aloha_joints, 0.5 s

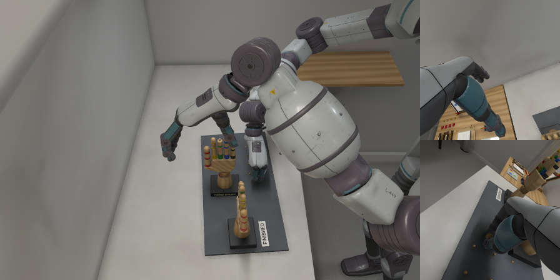R joints 56 49 -71 98 84 -48 -43, 581 -130 31, 1 1 -100, 18 98 1, 3, tips 21 42 154, 24 75 156, 9 54 93. L joints 86 33 -42 90 49 -100 35, 804 205 567, 0 0 -100, -100 0 0, 119, tips 22 14 152, 30 -130 154, 6 -130 154. Torso joints 555. Base. Camera 841 861 1215, -6 -72 -69, -99 14 -5
[1.507, 0.582, -0.740, 1.570, 0.851, -1.753, 0.605, 1.00, 0.022, 0.014, 0.152, 0.030, -0.130, 0.154, 0.006, -0.130, 0.154, 0.972, 0.848, -1.248, 1.717, 1.470, -0.834, -0.757, 0.02, 0.021, 0.042, 0.154, 0.024, 0.075, 0.156, 0.009, 0.054, 0.093, 0.555, 0.000, 0.000, 0.000]

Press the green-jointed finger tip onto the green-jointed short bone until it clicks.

[1.507, 0.582, -0.739, 1.571, 0.852, -1.754, 0.605, 1.00, 0.022, 0.014, 0.152, 0.030, -0.130, 0.154, 0.006, -0.130, 0.154, 0.989, 0.864, -1.236, 1.753, 1.470, -0.859, -0.727, 0.00, 0.022, 0.056, 0.149, 0.026, 0.060, 0.150, 0.009, 0.054, 0.086, 0.555, 0.000, 0.000, 0.000]
